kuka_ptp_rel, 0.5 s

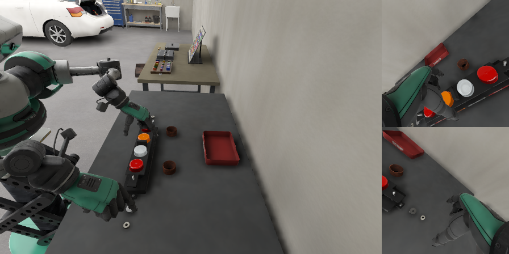R joints 110 82 -87 116 75 -68 36, 518 -332 142, 1 0 -100, 100 1 1, 69, tips 15 -10 123, 16 105 124, 6 43 80, -10 40 66, -22 39 60. L joints 98 26 -79 106 54 -92 75, 530 -2 121, 0 0 -100, -100 0 0, 72, tips 15 13 123, 16 -106 124, 6 -44 74, -10 -41 67, -21 -39 60. Torso joints 200. Base. Camera 690 -605 596, 5 81 -58, 100 -2 5

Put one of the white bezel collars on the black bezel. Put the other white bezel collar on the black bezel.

R: PTP_REL {A1 0.21, A2 -0.44, A3 0.15, A4 0.15, A5 -0.12, A6 -0.39, A7 0.54}
R: GRIP(56.9)
R: SET_thumb({thumb_x -0.3, thumb_y 14.0, thumb_z 1.6})
R: SET_index({index_x -1.1, index_y -9.1, index_z 2.1})
R: SET_middle({middle_x -0.1, middle_y 1.1, middle_z -4.7})
L: PTP_REL {A1 1.04, A2 2.82, A3 -0.68, A4 1.84, A5 1.20, A6 0.98, A7 -0.26}
L: GRIP(54.0)
L: SET_thumb({thumb_x 0.0, thumb_y -14.1, thumb_z 1.7})
L: SET_index({index_x -1.1, index_y 15.2, index_z -0.3})
SET_torso({t1 -1.6})
